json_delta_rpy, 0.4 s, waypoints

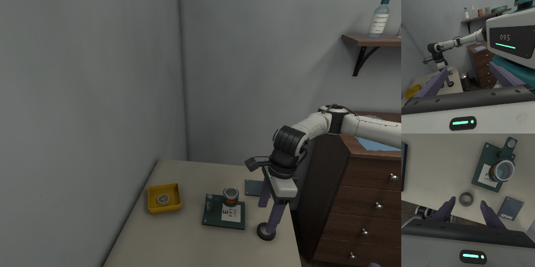R 462 -261 892, 8 0 -100, 9 -100 1, 78. L 337 58 1120, -31 -93 -22, -94 33 -8, 128. Camera 614 218 1448, 6 -86 -51, -100 -6 -2

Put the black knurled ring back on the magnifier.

{"right": {"position": {"x": -5.8, "y": 4.8, "z": -15.7}, "rotation": {"roll": 0.3, "pitch": 4.2, "yaw": 1.2}}, "left": {"position": {"x": -0.1, "y": -0.1, "z": -0.1}}}
